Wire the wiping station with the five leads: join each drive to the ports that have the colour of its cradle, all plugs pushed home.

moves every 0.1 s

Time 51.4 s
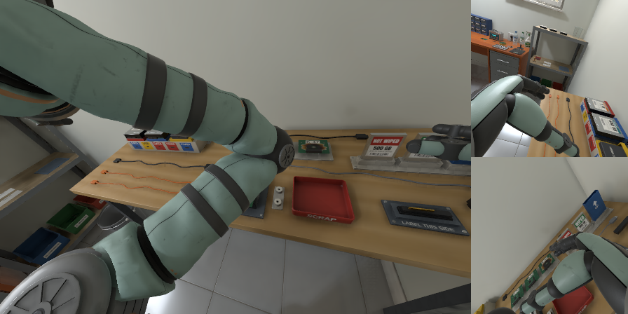C541 R548534284441516579579534551081t513490603i518589604m503590605e593581237 L434516315487551585598496518081t513510603i518411604m503411605e507546304 E537526

R499498498 L499499499
R498495498e507494494 L499496498e497502502
R498488497e521476481 L498489497e490499506
R498480496501500499500e527462469 L497482496501500499500e484495505
R497474495e525454464 L497476496e483491502
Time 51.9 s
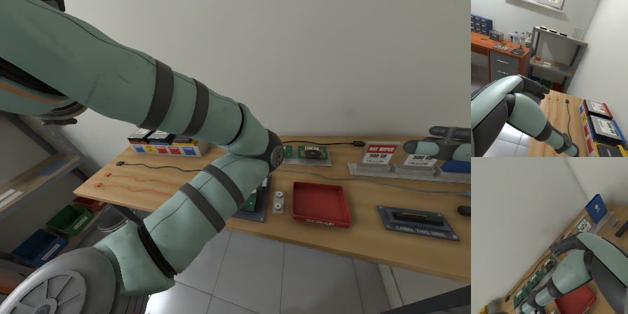C539 R550534286442516580579533551081t513490603i518589604m503590605e603576232 L436517317487550586598495518081t513510603i518411604m503411605e504550309 E537526

R498471496e521448463 L497472497e484488500
R499472498e516451466 L499473498e488488497
R500477500e509461472 L500477500e494491492
R500481501e505467475 L500480501e498492489
R500480500e505463475 L500480500e498490488
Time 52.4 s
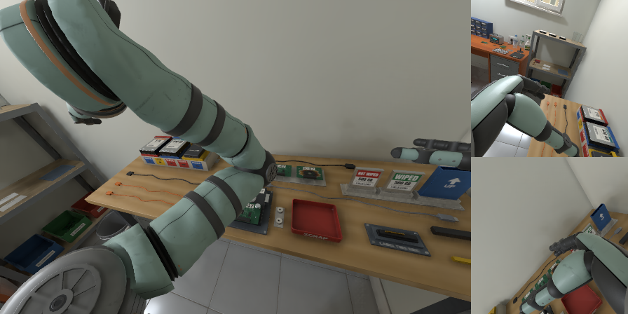C536 R556537293442516580580533551081t513490603i518589604m503590605e616565222 L442520326488550586598495517081t513510603i518411604m503411605e505558315 E537526

R499480499e504461475 L500480499e499491487
R499480499e503458475 L500479499e499490487
R500480499e502458476 L500479500e499490487
R501481500e501459478 L500481501e498491487
R501485501e499463480 L500485501e498495487
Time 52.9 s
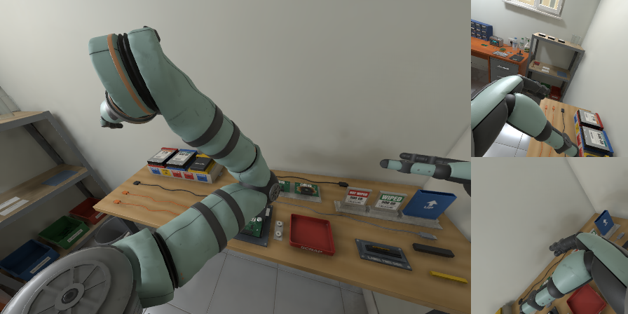C533 R562541300443516581580533550081t513490603i518589604m503590605e623556216 L448524333488550586599495516081t513510603i518411604m503411605e509565316 E537526

R502491501499500501500e500470484 L501491501499500501500e498499490
R502498500e501482490
Re500492497 L502498500
R501499499 L501498499
L501498498
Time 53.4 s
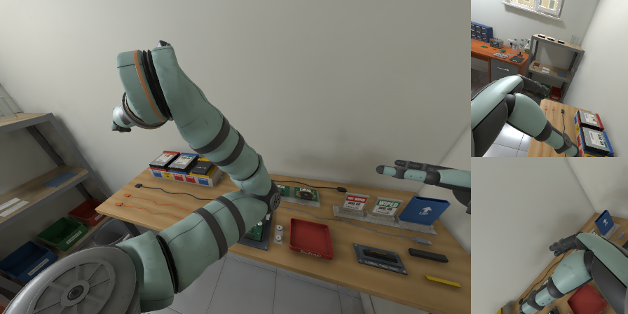C533 R564544302443516580580534550081t513490603i518589604m503590605e625551213 L450527335488551585599496516081t513510603i518411604m503411605e510568315 E537526

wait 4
Lm500501500
Li498500500m500516499
Li496500500m500537488
Li496500500m501547468
Li497500500m502535463
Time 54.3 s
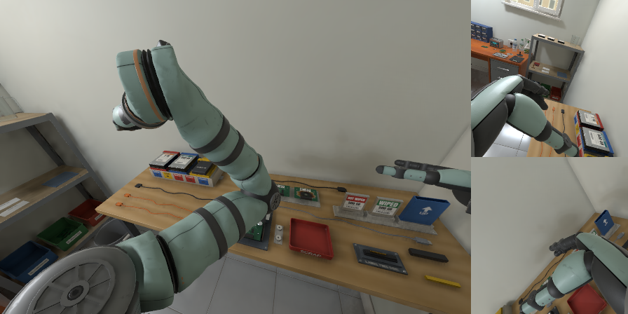C533 R563544302443516580580535550081t513490603i518589604m503590605e625551213 L450526335488551585599496516068t513510603i514411604m504448592e510568315 E537526

Lm501515473
hold
Lm500501495
Lm500500496
Rm500498500
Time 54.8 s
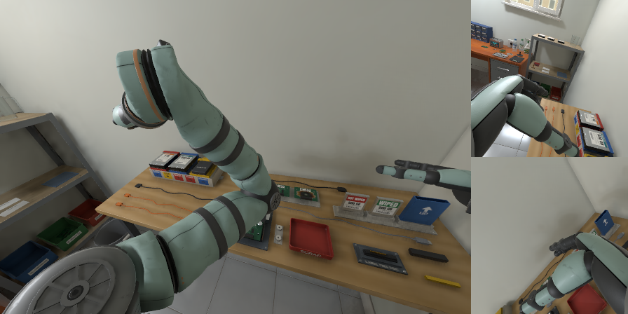C533 R563544302443516580580535550081t513490603i518589604m503590605e624551213 L450526335488551585599496516061t513511603i513411604m505463564e510568315 E537526

Ri498500500m500484499
Ri496500500m500463488
Ri496500500m501454468
Ri497500500m502465463
Rm501485474
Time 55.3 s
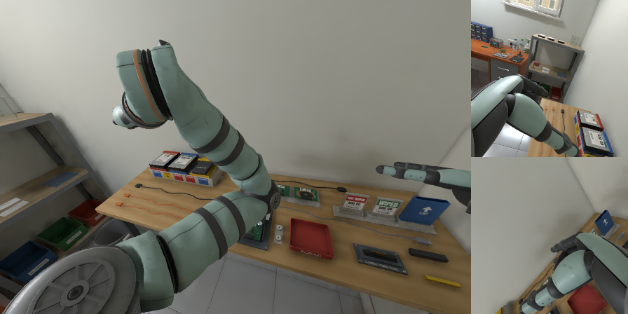C533 R563544302443516580580534550063t513490603i514589604m504540577e624551213 L450526335488551585599496516061t513511603i513411604m505463562e510568315 E537526

hold
Rm500499494
hold
B500502501
B500508503
